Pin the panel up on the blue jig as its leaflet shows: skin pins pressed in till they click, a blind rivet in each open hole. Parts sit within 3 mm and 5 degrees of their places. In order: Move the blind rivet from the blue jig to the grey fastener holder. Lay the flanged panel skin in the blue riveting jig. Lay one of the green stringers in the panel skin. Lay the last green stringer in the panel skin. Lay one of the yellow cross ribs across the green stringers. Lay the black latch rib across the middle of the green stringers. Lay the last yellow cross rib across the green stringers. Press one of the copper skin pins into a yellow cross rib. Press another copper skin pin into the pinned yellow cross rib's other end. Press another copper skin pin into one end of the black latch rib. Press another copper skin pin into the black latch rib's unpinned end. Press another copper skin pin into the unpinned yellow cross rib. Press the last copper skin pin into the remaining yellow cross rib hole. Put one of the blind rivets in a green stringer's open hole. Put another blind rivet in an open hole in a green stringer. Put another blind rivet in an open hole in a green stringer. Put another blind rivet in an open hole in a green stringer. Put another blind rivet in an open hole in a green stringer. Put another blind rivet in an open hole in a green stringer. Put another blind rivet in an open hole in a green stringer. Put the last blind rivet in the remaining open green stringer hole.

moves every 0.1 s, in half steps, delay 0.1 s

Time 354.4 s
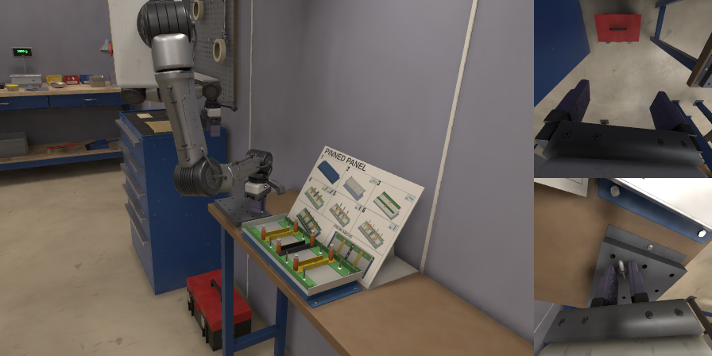C520 R497638561500600500450500413020e458582489 L445597667500600500531500405094e363552665

R498456502498500498500
R496462502493500489500
R494472504488502481503
R489480507486502475500
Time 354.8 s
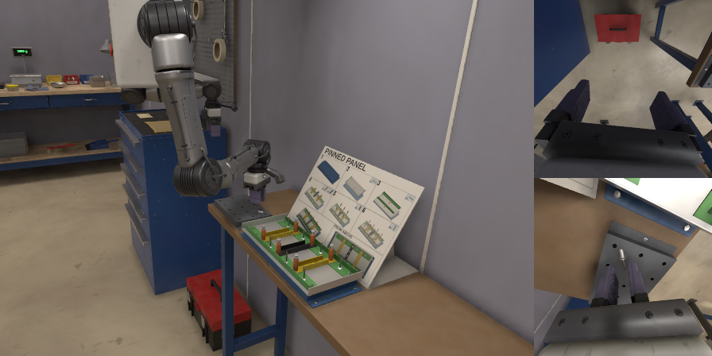C520 R496629561506600497450500413020e458582489 L445597667500600500531500405094e363552665

R487484509483500469500e497500512
R485490509481500467500e497502516
R483496510481502467500e494502521
R481500512481502471500
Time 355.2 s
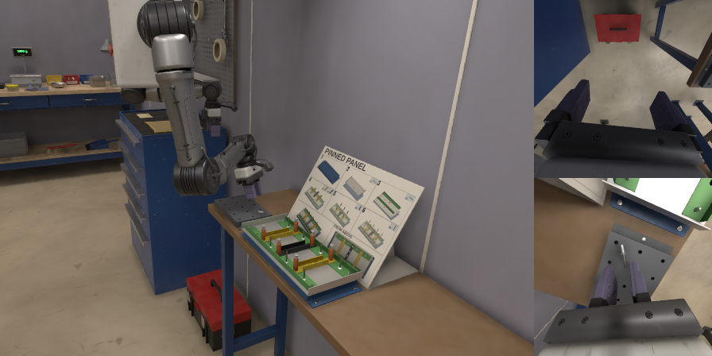C520 R493626563528595484449500414023e456582492 L445597667500600500531500405094e363552665

R481500512484500473500
R487502509488500481500
R488504505493500489500
hold
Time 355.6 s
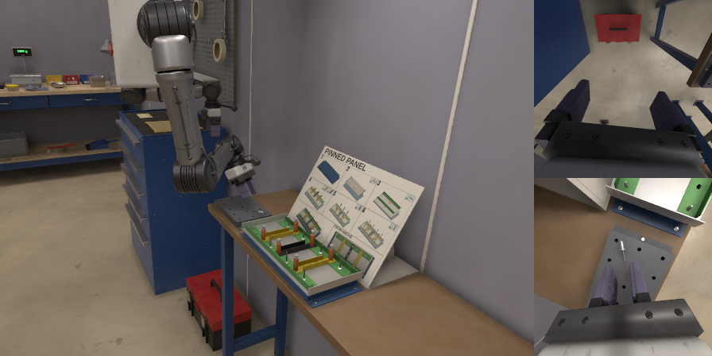C520 R490627565544586474449500414023e454582496 L445597667500600500531500405094e363552665

R498502500
hold
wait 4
R508504495
R515508491
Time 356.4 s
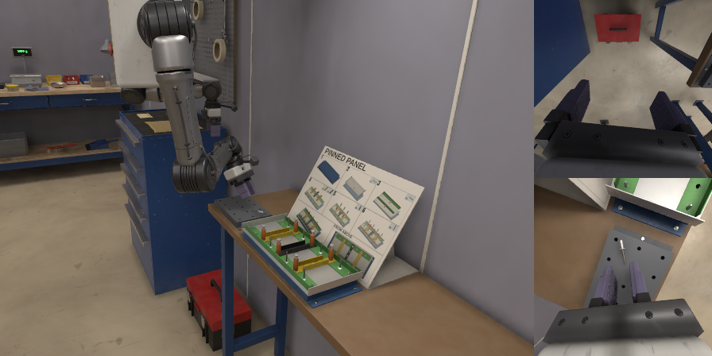C520 R489627565545585474449500414023e454582497 L445597667500600500531500405094e363552665

R527518484498502498500
R533530481
R527536486
R515538491
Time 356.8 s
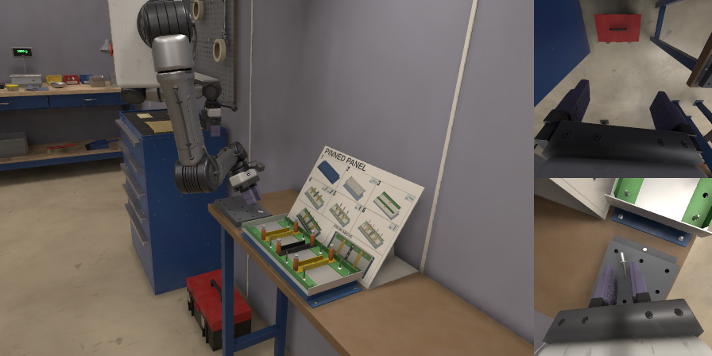C520 R495632562545585472448500415023e456582496 L445597667500600500531500405094e363552665

R506532497
R502522500
R500510500
hold
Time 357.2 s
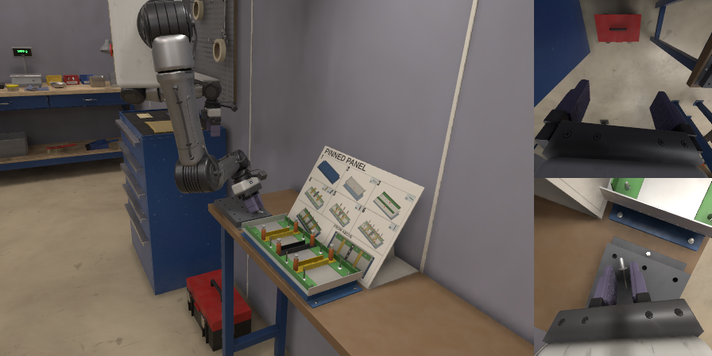C520 R496638561545585472448500415023e456582496 L445597667500600500531500405094e363552665

hold
R500500500500500500477
hold
hold
hold
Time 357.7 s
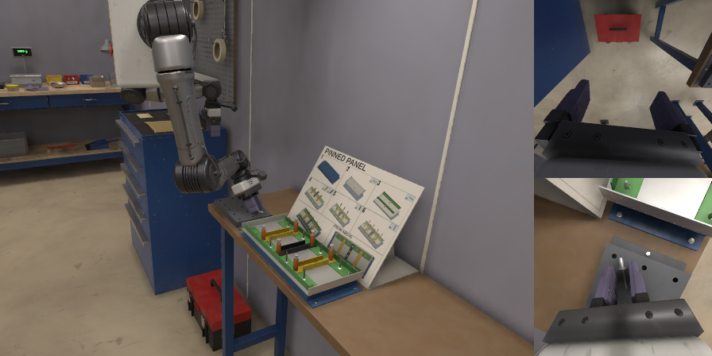C520 R496638561545585472448500415016e456582496 L445597667500600500531500405094e363552665

hold
hold
hold
hold
R500486500
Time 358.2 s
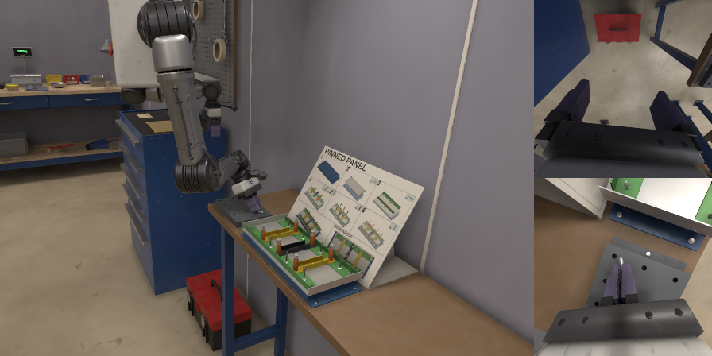C520 R496638561545585472448500415003e456582496 L445597667500600500531500405094e363552665

R500474502e507500493
R500474502
R500480500502500504500
R498488500507502511500
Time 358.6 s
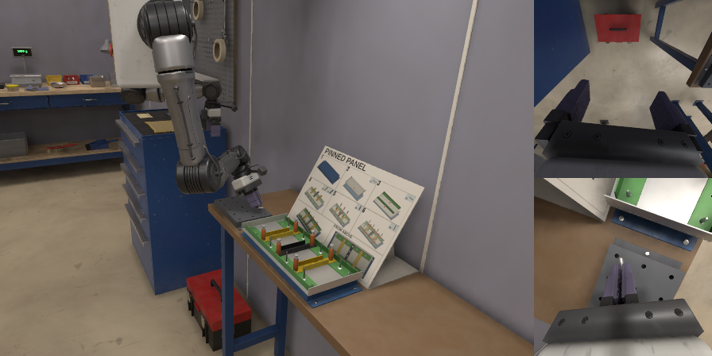C520 R496634561545585473448500414003e457582495 L445597667500600500531500405094e363552665

R496496502512504519500
R496498504516504527500
R494498504519504531500
R494498504521504530500
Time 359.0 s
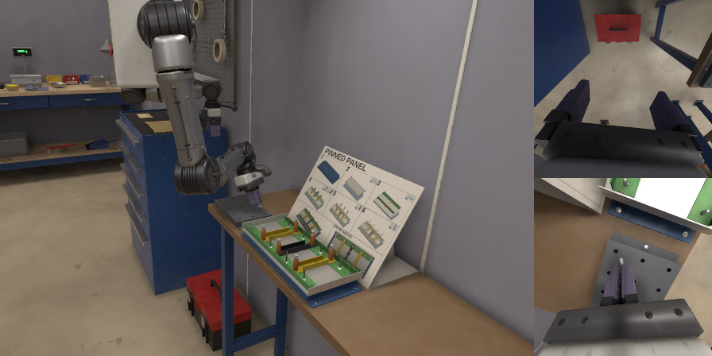C520 R496632562530594481446500416003e456582494 L445597667500600500531500405094e363552665

R494498504521504530500
R494498504521504532500e505498490
R495498506523504532500
R497496506523504530500
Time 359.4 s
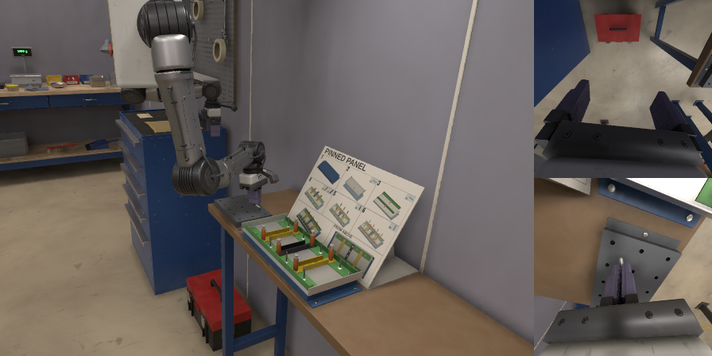C520 R494632563506600496443500417003e456582491 L445597667500600500531500405094e363552665

R495498506521502530500
R495498506521504530500
R497496506523504530500
R495496506523504530500
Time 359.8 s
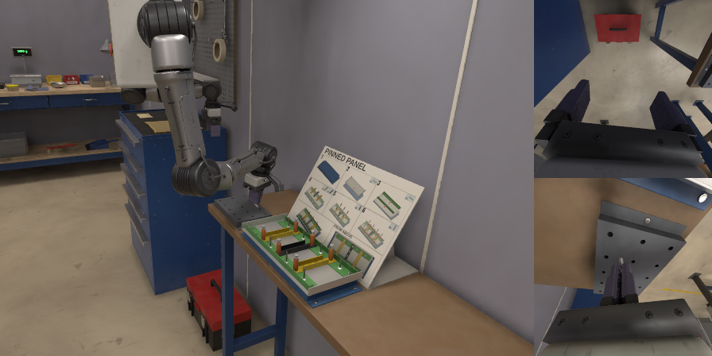C520 R493631564483598512441500419003e456582490 L445597667500600500531500405094e363552665

R495496506523504530500
R497496508523504530500
R497496508523504530500
R497496508523504530500
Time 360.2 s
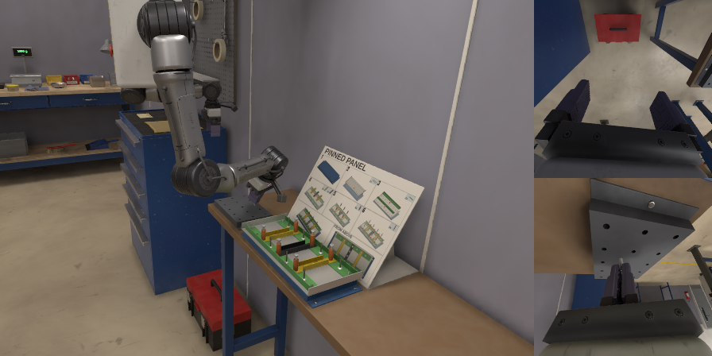C520 R492630566462588530439500421003e456582491 L445597667500600500531500405094e363552665

R497496506523504530500
R499496506524504528500
R499496508524504528500
R499496508525504530500
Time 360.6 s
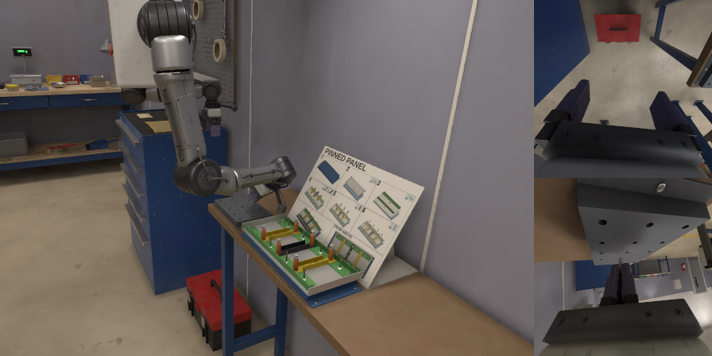C520 R492630567445570545436500423003e456582493 L445597667500600500531500405094e363552665

R501494508522504528500
R501494506522502526500
R499496506520502522500
R498498504513502517500
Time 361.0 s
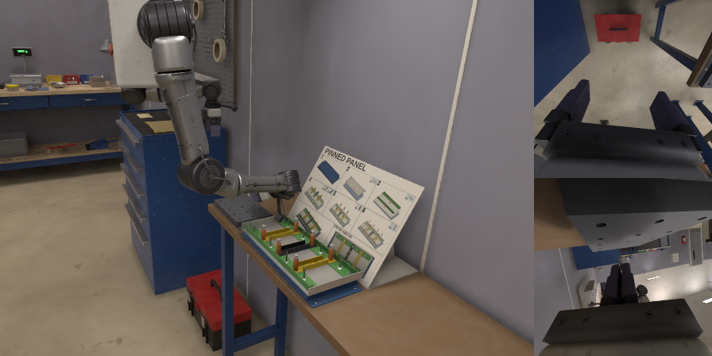C520 R492628569434548557435500424003e458582497 L445597667500600500531500405094e363552665

R500500502509502511500
R502500502
hold
hold
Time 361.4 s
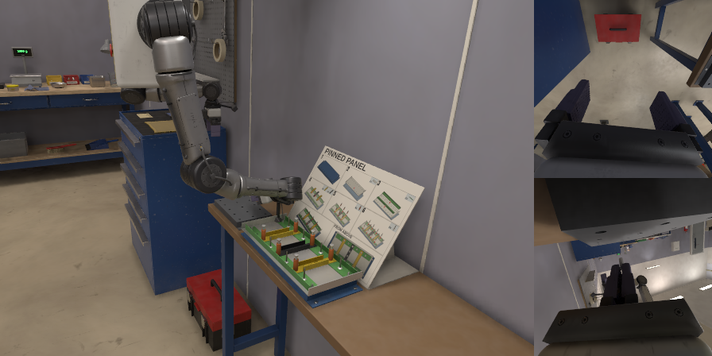C520 R492628570432540561434500425003e459582499 L445597667500600500531500405094e363552665

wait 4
R500504500
R498508500
R498512500
R500516500
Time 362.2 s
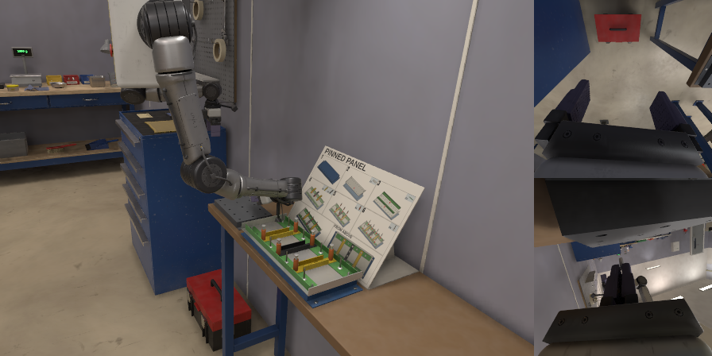C520 R491629570432540561434500425003e460582499 L445597667500600500531500405094e363552665

R500516500
R500516500
R500514500
R500514500
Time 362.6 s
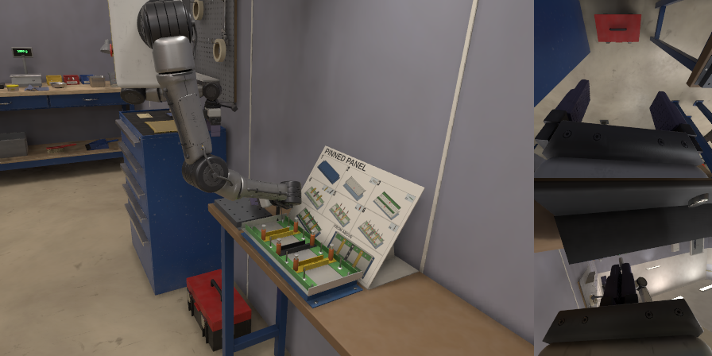C520 R491633570432540561434500425003e461581500 L445597667500600500531500405094e363552665

R500510500
R500508500
R502506500
hold
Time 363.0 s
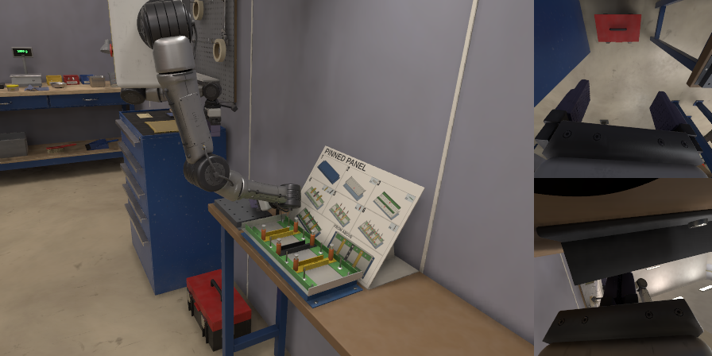C520 R491635570432540561434500425003e461581501 L445597667500600500531500405094e363552665

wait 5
R500502500500500500519
hold
hold
hold
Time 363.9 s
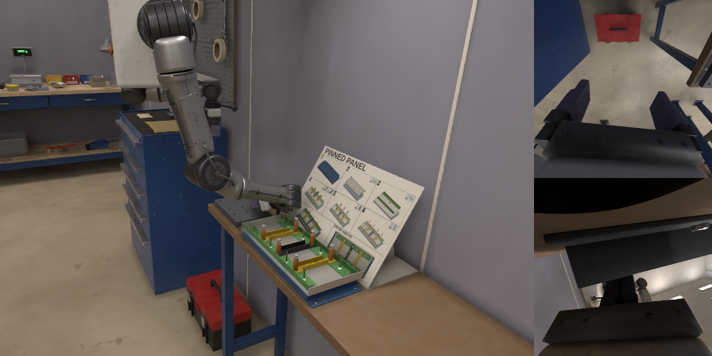C520 R491635570431540561434500425003e462581501 L445597667500600500531500405094e363552665

hold
hold
hold
hold
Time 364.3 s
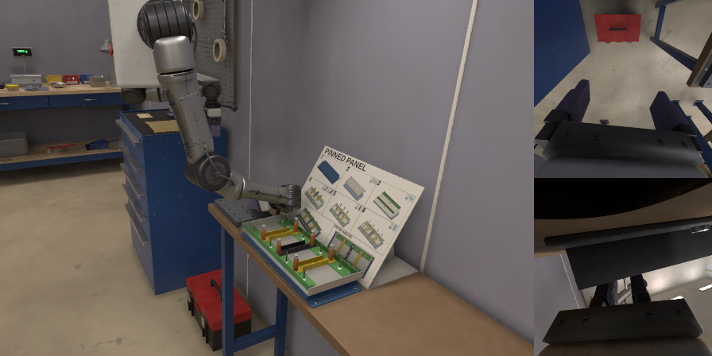C520 R491635570431540561434500425022e462581501 L445597667500600500531500405094e363552665

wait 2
R500488498
R500474498
R500456500
R500444502
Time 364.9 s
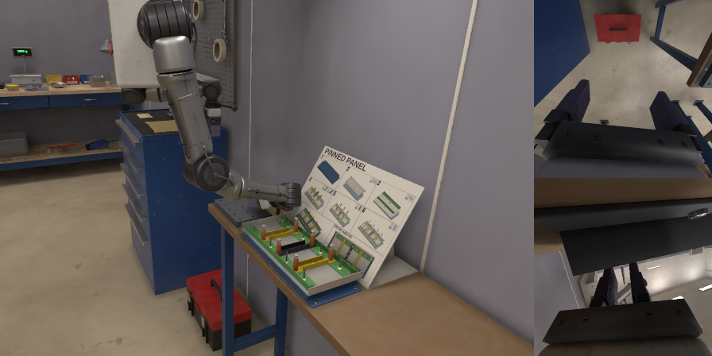C520 R491633570432540561434500425022e461581500 L445597667500600500531500405094e363552665

R498452502
R498470500498498498500
R498484500493496491500
R498492500487494485500
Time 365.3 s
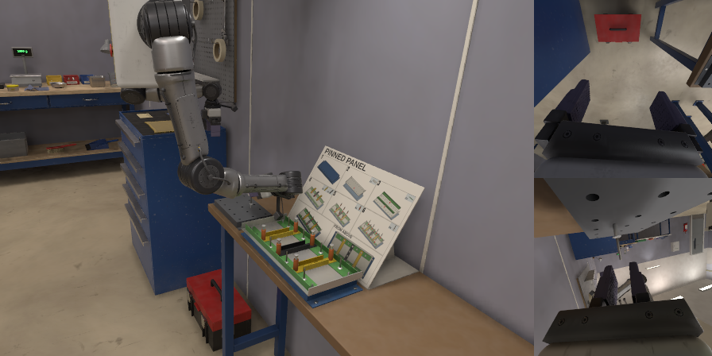C520 R491623570432541560434500425022e458582497 L445597667500600500531500405094e363552665

R500496498482492481500
R500496498480490476496
R500496500480490474500
R500496500480490474500
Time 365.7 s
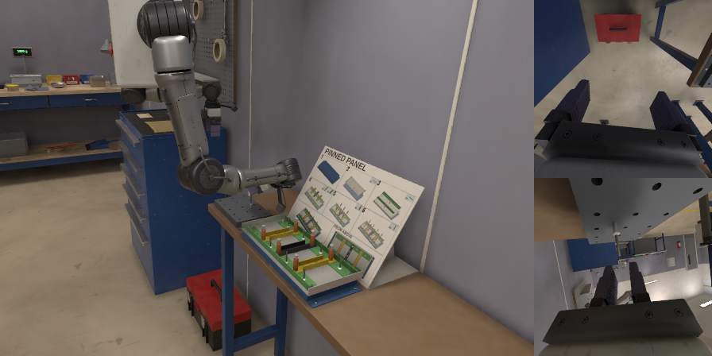C520 R491622569436558550439500421022e458582495 L445597667500600500531500405094e363552665

R500496498481490471500
R500498498481490471500
R498500500481490471500
R498500502481490471500
